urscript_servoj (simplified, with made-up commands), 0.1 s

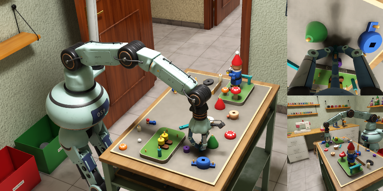R joints 7 65 45 0 65 97, 675 -82 42, 0 0 -100, -24 -97 0, 10, tips 0 -13 146, 13 6 146, -11 7 146. Torso joints 306. Base. Camera 1229 -1314 1126, -47 71 -52, 86 51 -9
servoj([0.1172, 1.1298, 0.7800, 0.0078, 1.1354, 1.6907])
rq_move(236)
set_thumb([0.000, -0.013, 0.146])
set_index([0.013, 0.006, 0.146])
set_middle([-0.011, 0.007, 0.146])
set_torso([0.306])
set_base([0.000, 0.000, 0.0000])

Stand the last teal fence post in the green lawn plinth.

servoj([0.1209, 1.0873, 0.7904, 0.0082, 1.1672, 1.6871])
rq_move(255)
set_thumb([0.000, -0.002, 0.141])
set_index([-0.001, 0.000, 0.138])
set_middle([0.003, -0.001, 0.138])
